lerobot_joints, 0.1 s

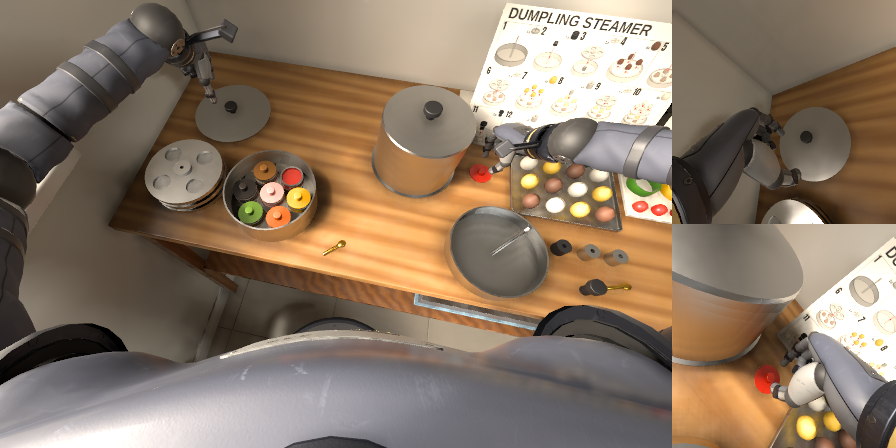R joints 77 69 -113 98 42 -27 56, 525 -381 921, 0 0 -100, 100 10 0, 17, tips 15 24 124, 15 70 126, 6 43 74, -10 40 66, -21 39 60. L joints 62 37 -65 76 40 -65 50, 689 261 1013, 0 0 -100, -98 -18 0, 39, tips 15 -10 124, 15 -84 125, 6 -43 74, -10 -40 66, -21 -39 59. Torso joints 831. Base. Head -2 66. Camera 109 -2 1518, 41 -1 -91, -4 -100 0
{"right_j1.pos": 77.0, "right_j2.pos": 69.4, "right_j3.pos": -113.1, "right_j4.pos": 97.9, "right_j5.pos": 42.1, "right_j6.pos": -27.3, "right_j7.pos": 56.1, "right_grip.pos": 18, "right_thumb_x.pos": 15.4, "right_thumb_y.pos": 24.2, "right_thumb_z.pos": 124.4, "right_index_x.pos": 15.3, "right_index_y.pos": 69.7, "right_index_z.pos": 125.6, "right_middle_x.pos": 6.0, "right_middle_y.pos": 43.5, "right_middle_z.pos": 73.8, "right_ring_x.pos": -9.9, "right_ring_y.pos": 40.2, "right_ring_z.pos": 65.6, "right_little_x.pos": -21.5, "right_little_y.pos": 39.3, "right_little_z.pos": 59.8, "left_j1.pos": 61.8, "left_j2.pos": 37.5, "left_j3.pos": -64.8, "left_j4.pos": 76.0, "left_j5.pos": 39.8, "left_j6.pos": -65.4, "left_j7.pos": 49.7, "left_grip.pos": 41, "left_thumb_x.pos": 15.2, "left_thumb_y.pos": -9.6, "left_thumb_z.pos": 124.3, "left_index_x.pos": 14.9, "left_index_y.pos": -84.2, "left_index_z.pos": 125.1, "left_middle_x.pos": 6.0, "left_middle_y.pos": -43.5, "left_middle_z.pos": 74.3, "left_ring_x.pos": -9.8, "left_ring_y.pos": -40.2, "left_ring_z.pos": 65.8, "left_little_x.pos": -21.3, "left_little_y.pos": -39.4, "left_little_z.pos": 59.3, "t1.pos": 830.6, "forward.pos": 0.0, "left.pos": 0.0, "turn_left.pos": 0.0, "pan.pos": -2.0, "tilt.pos": 66.0}

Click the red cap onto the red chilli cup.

{"right_j1.pos": 73.6, "right_j2.pos": 67.8, "right_j3.pos": -112.0, "right_j4.pos": 95.5, "right_j5.pos": 38.6, "right_j6.pos": -25.6, "right_j7.pos": 59.0, "right_grip.pos": 18, "right_thumb_x.pos": 15.5, "right_thumb_y.pos": 23.9, "right_thumb_z.pos": 124.4, "right_index_x.pos": 15.7, "right_index_y.pos": 69.0, "right_index_z.pos": 125.5, "right_middle_x.pos": 6.0, "right_middle_y.pos": 43.7, "right_middle_z.pos": 74.0, "right_ring_x.pos": -10.1, "right_ring_y.pos": 40.0, "right_ring_z.pos": 65.6, "right_little_x.pos": -20.9, "right_little_y.pos": 38.9, "right_little_z.pos": 59.3, "left_j1.pos": 61.8, "left_j2.pos": 37.5, "left_j3.pos": -64.8, "left_j4.pos": 76.0, "left_j5.pos": 39.8, "left_j6.pos": -65.4, "left_j7.pos": 49.7, "left_grip.pos": 41, "left_thumb_x.pos": 15.3, "left_thumb_y.pos": -9.5, "left_thumb_z.pos": 124.3, "left_index_x.pos": 14.8, "left_index_y.pos": -83.8, "left_index_z.pos": 125.1, "left_middle_x.pos": 6.0, "left_middle_y.pos": -43.5, "left_middle_z.pos": 74.3, "left_ring_x.pos": -9.9, "left_ring_y.pos": -40.1, "left_ring_z.pos": 65.4, "left_little_x.pos": -21.1, "left_little_y.pos": -39.4, "left_little_z.pos": 59.3, "t1.pos": 830.6, "forward.pos": 0.0, "left.pos": 0.0, "turn_left.pos": 0.0, "pan.pos": -2.1, "tilt.pos": 66.0}
